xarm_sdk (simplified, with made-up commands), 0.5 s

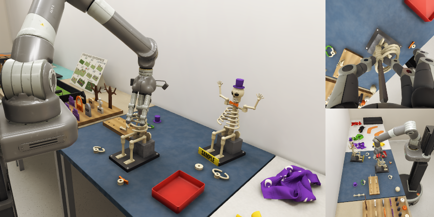R 497 109 214, -6 -2 -100, -75 -66 6, 18, tips 0 -22 175, 30 98 175, 0 19 177, -30 101 174. Base. Camera -13 -755 636, 54 76 -37, 82 -56 5
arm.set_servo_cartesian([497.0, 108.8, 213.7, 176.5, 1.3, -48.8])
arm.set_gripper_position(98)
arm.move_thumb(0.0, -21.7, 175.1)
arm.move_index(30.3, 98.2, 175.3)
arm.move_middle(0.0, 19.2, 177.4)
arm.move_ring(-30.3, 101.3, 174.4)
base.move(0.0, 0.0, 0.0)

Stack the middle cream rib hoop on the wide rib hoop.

arm.set_servo_cartesian([497.2, 109.0, 213.3, 176.5, 1.3, -48.8])
arm.set_gripper_position(137)
arm.move_thumb(0.0, -25.7, 175.4)
arm.move_index(30.3, 98.5, 175.2)
arm.move_middle(0.0, 23.5, 177.8)
arm.move_ring(-30.3, 101.2, 174.0)
